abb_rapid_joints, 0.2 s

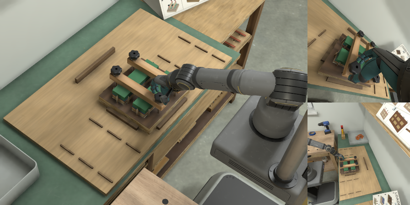R joints -112 40 -85 131 25 23 34, 405 156 145, -1 0 -100, 95 -33 0, 48, tips 13 9 104, 18 70 105, 3 70 105. Torso joints 544. Base. Camera -111 1003 1326, 34 -53 -78, -80 -60 6
MoveAbsJ [-112.0,39.7,-84.9,130.6,25.4,23.2,34.4], vmax, fine, tool0;
g_MoveTo 48.1;
Set_thumb [12.5,9.0,104.3];
Set_index [17.7,69.8,105.2];
Set_middle [3.1,69.6,105.0];
Set_torso [543.6];
Set_base [0.0,0.0,0.0];

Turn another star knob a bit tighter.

MoveAbsJ [-119.9,21.9,-94.5,135.1,16.4,13.6,15.8], vmax, fine, tool0;
g_MoveTo 48.0;
Set_thumb [12.1,9.2,104.3];
Set_index [17.6,69.9,105.2];
Set_base [0.2,0.1,0.0];
